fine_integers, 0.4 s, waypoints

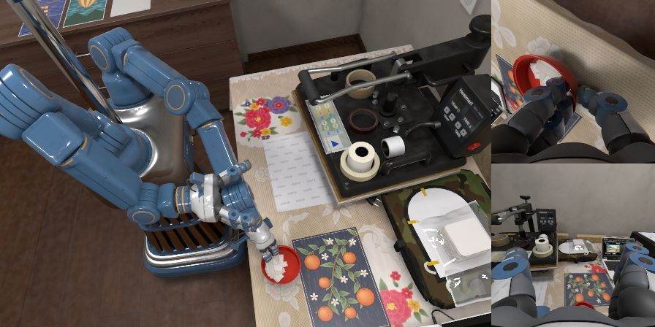R 390 -404 380, 100 -3 -7, -3 -100 1, 115, tips 0 -72 116, 15 70 117, -15 70 117. L 407 -424 44, 22 -41 -89, -43 78 -46, 0, tips 0 13 116, 15 -12 120, -15 -8 120. Camera 456 -760 1053, -7 54 -84, 98 -10 -15
39032,-40448,38010,22782,-299,21229,11460,0,-7163,11576,1525,7044,11744,-1525,7044,11744,40679,-42409,4432,-7361,28479,-6992,25,0,1315,11555,1470,-1152,12018,-1500,-790,11956

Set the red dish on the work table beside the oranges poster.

39004,-40424,38057,22774,-293,21238,11460,0,-7162,11576,1525,7043,11744,-1525,7043,11744,39158,-43996,2651,-7367,28461,-6990,0,0,529,11077,1670,-352,11618,-1515,-414,11753
